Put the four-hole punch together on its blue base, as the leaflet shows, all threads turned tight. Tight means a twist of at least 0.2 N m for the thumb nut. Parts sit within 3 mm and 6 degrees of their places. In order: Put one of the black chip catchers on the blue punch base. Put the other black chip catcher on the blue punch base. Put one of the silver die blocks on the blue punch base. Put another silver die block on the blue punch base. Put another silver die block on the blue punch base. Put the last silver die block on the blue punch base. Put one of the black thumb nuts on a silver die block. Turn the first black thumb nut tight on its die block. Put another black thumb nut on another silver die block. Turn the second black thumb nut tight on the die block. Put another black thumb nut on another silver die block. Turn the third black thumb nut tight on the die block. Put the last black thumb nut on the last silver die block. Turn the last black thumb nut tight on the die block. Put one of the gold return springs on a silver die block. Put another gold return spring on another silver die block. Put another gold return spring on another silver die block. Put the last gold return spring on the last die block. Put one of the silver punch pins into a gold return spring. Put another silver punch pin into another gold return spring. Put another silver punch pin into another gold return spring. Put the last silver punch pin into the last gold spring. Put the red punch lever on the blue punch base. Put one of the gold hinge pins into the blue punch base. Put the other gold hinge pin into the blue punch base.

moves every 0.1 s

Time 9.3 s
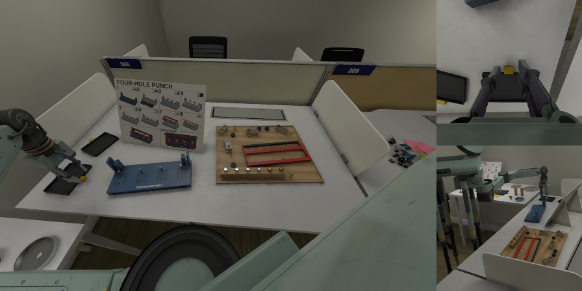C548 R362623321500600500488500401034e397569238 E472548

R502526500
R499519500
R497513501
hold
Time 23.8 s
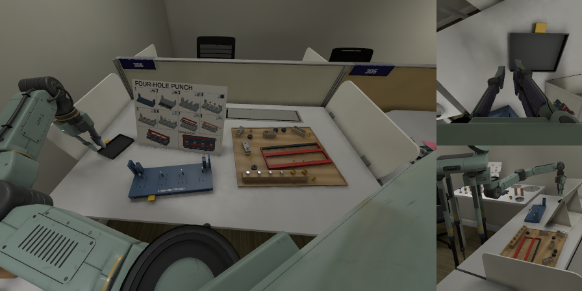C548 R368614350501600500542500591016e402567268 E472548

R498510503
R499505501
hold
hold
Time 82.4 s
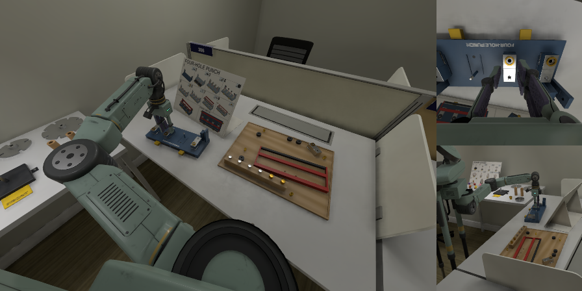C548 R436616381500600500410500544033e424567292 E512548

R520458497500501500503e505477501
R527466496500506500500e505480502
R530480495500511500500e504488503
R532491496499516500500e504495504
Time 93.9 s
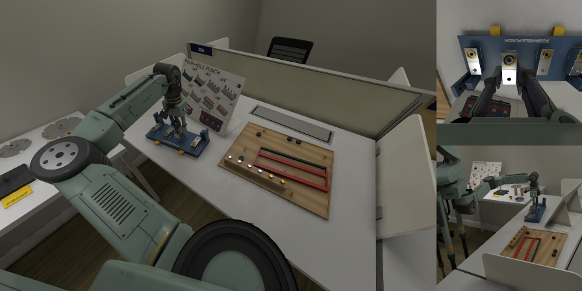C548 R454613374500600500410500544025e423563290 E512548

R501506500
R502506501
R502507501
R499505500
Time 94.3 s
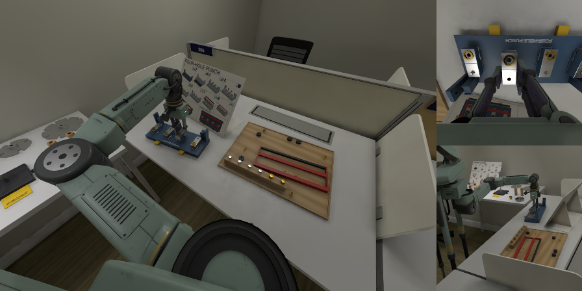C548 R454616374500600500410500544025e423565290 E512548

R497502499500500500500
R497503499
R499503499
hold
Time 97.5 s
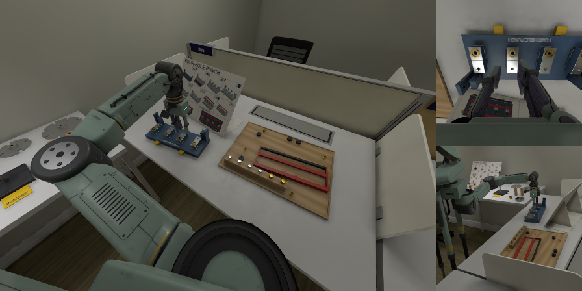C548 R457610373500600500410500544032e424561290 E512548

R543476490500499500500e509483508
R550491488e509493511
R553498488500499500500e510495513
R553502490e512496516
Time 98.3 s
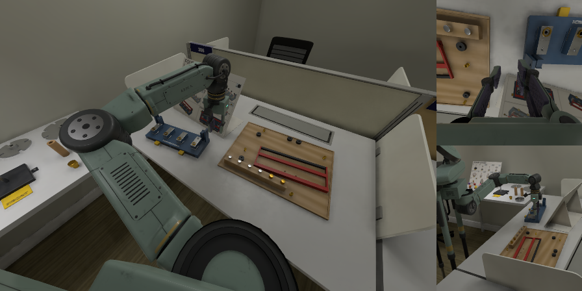C548 R498605366499600500409500541032e435555303 E512548

R554506508500499500500
R553506512e535499530
R552505515500499499500e538498529
R551504518501499499500e539501527
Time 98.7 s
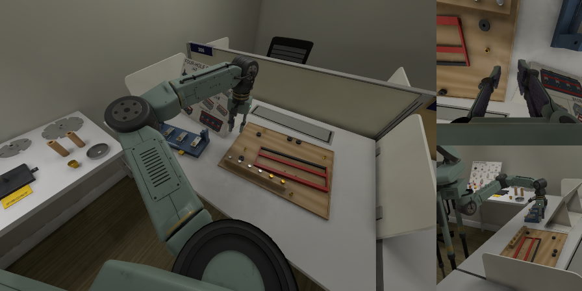C548 R520607371499600499408500540032e450555315 E512548

R549505520e542502526
R550507522501499500500e546504525
R547509522e546505522
R540514520500499499500e539509517
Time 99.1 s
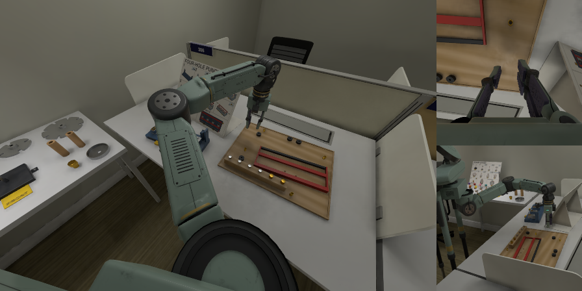C548 R541610379499600499408499539032e469556326 E512548

R530519516
R518520510
R508518505501500500500
R501510502
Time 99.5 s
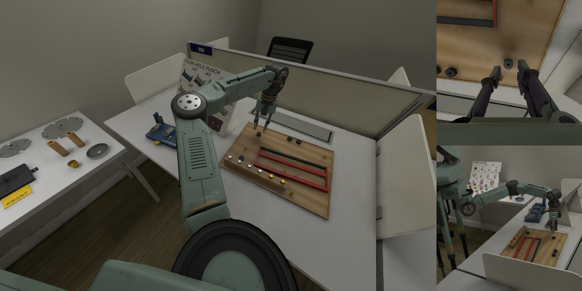C548 R550617383500600499408500538032e478561329 E512548

hold
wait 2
R500500500
hold
hold
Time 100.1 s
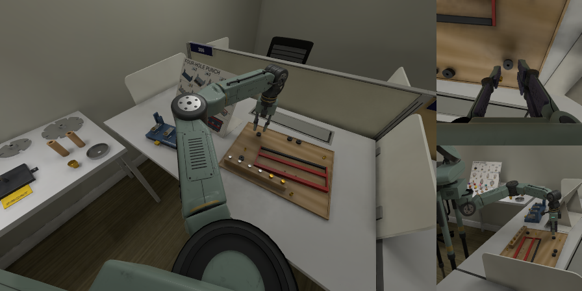C548 R550618383500600500408500538032e478561329 E512548

R501508500
R501516500
R501521500
R501519500
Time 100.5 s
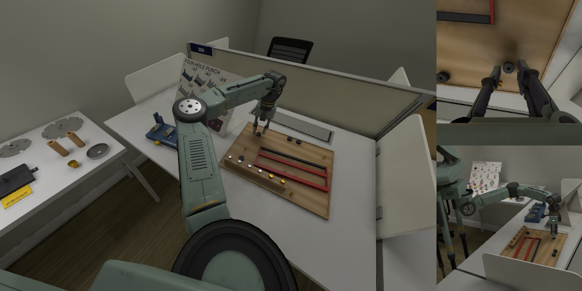C548 R550625383500600500408500538032e478564330 E512548

R501514500e499504500
R501509500
hold
hold
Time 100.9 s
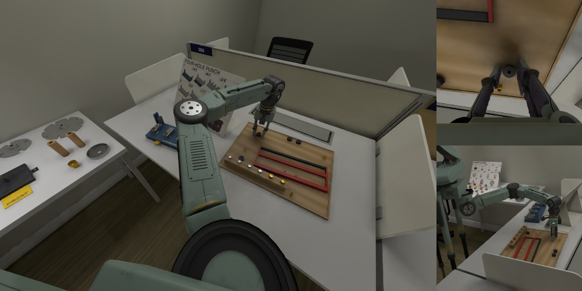C548 R550628383500600500408500538032e478566330 E512548

hold
R500500500501500500482
hold
hold
hold
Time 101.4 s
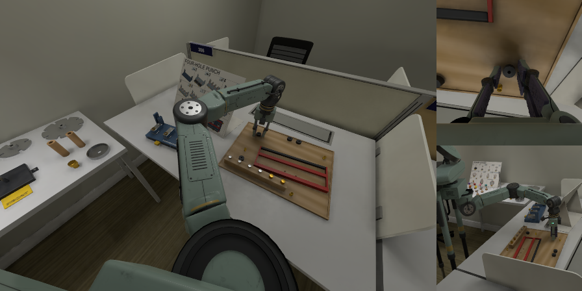C548 R550628383500600501408499538032e477566330 E512548

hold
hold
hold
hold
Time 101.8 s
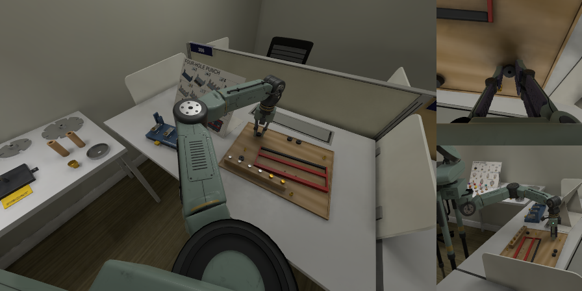C548 R550628383500600501408499538022e477566330 E512548

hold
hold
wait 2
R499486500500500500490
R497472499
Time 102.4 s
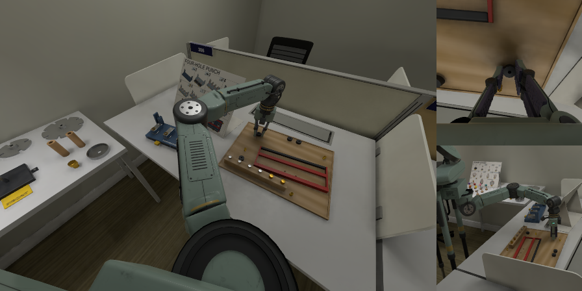C548 R550627383500600501408500538022e477565330 E512548

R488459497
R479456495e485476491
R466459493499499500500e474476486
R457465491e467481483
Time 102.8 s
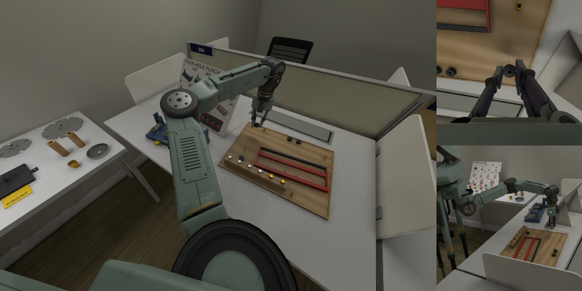C548 R542609382500600501407499538023e471556326 E512548

R451475489499498500500e461488480
R447481488500497500500e460491478
R446487488e460495476
R445490489499498500500e462496474
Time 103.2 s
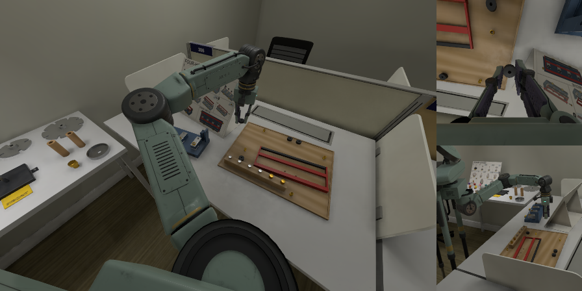C548 R521601377500600501406500535022e454552317 E512548

R446493488499498501500e464498473
R445495488499498501500e465499471
R444499488500498501500e466501470
R444502488499497500500e468503469
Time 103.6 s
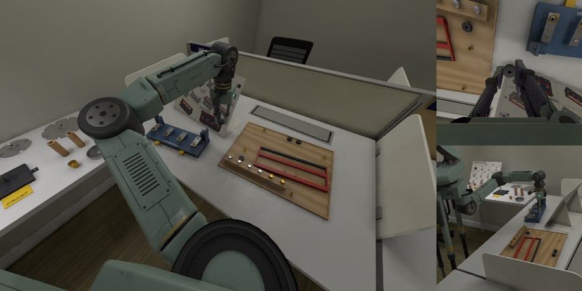C548 R498599373500600501405499532022e439552306 E512548

R446508488499497500500e470507469
R449514489500498500500e473510471
R457524491e477514475
R469529493
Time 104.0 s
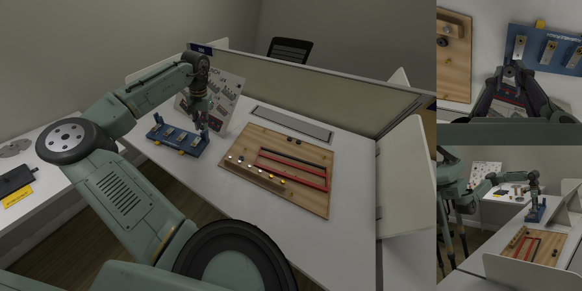C548 R478604368500600501404500530022e427556294 E512548

R483528496
R494520499
R499511500
hold
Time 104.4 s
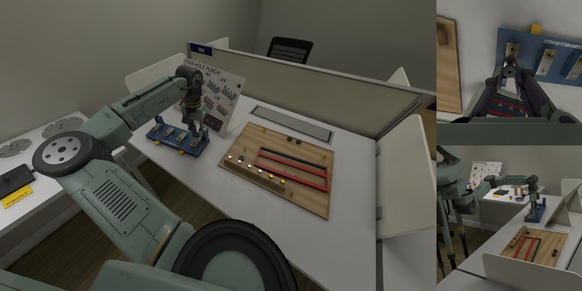C548 R473613367500600501405500530022e425561291 E512548

R500501500
hold
hold
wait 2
R500502500499500500500
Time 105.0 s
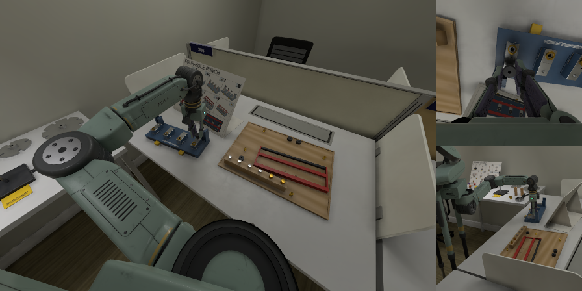C548 R473613367500600501404499530022e424561291 E512548

R500505500498499501500
R500507500
R500506500
R500505500
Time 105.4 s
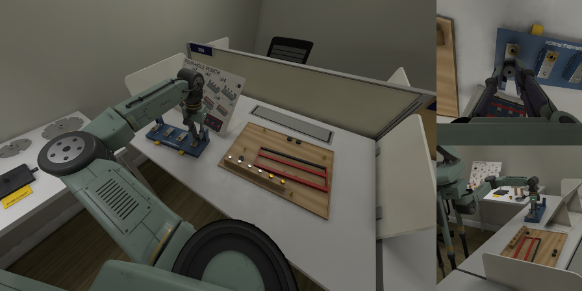C548 R473616367499600499404499529022e425562292 E512548

R500504500
R500503500
hold
hold
R500502500500513500500e500500500
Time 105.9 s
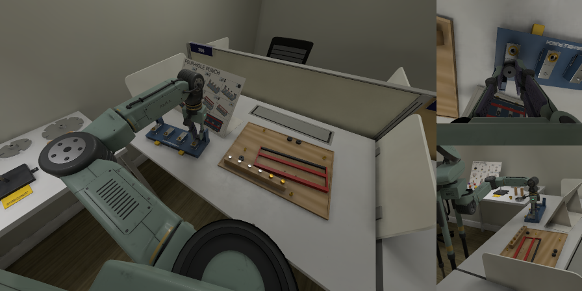C548 R473616368499600499405499530022e425562293 E512548

R500502500500526500500
R500502500500533500500
R500502500500532500532e500504501
R500502500500521500500
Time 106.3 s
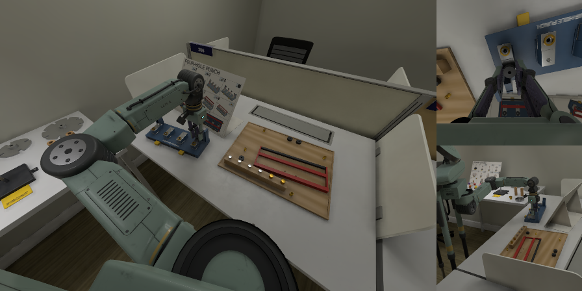C548 R473616367499600500426499567026e425564292 E512548

hold
hold
hold
hold
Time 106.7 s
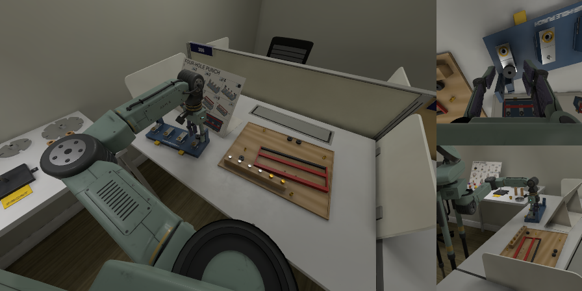C548 R473617367499600500428499569054e425564292 E512548

hold
hold
R502501499500494499500
R504501497500488499500
R505501496500485500500
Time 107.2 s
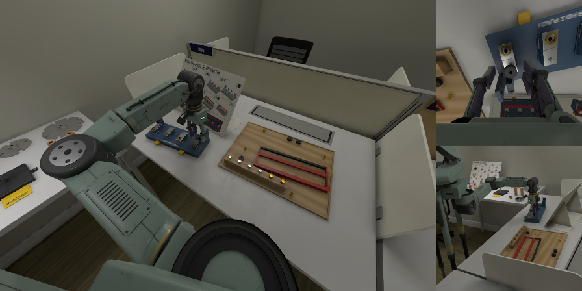C548 R474617367500600500423500563054e424564292 E512548

R506500496500486500500
R506500496500486500500e500496499
R506500498500486500500e501494500
R509500509500491500500
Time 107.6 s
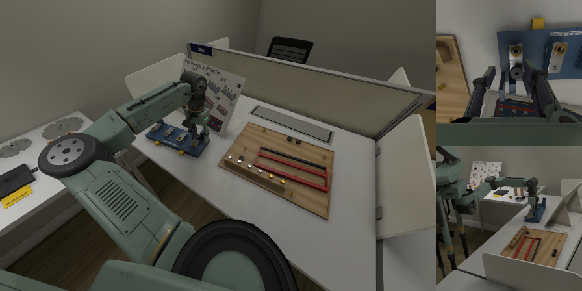C548 R476617365499600500411499546054e425563292 E512548

R512501520
R507501517
R498500504
R487500483
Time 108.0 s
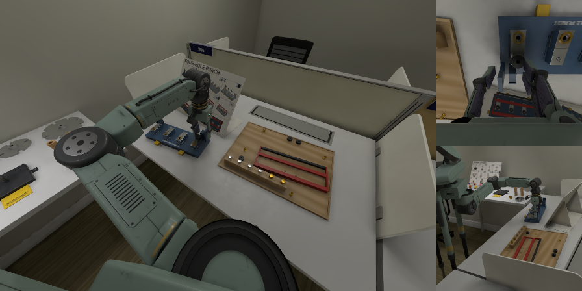C548 R478617370499600499410500544054e428563296 E512548

R482500467e479498467
R489500470e484497473
R500499487
R513500517
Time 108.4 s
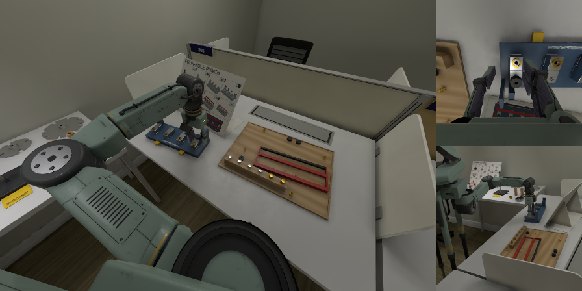C548 R474617361500600501410499544054e422562288 E512548

R519501536
R514501531
R501500511
R488500484e488498482
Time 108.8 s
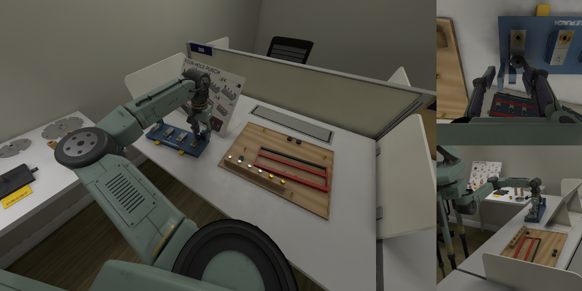C549 R478617370500600499410500544054e428563296 E512548

R482499467e479498467
R489500470e483498472
R500500487
R513500517
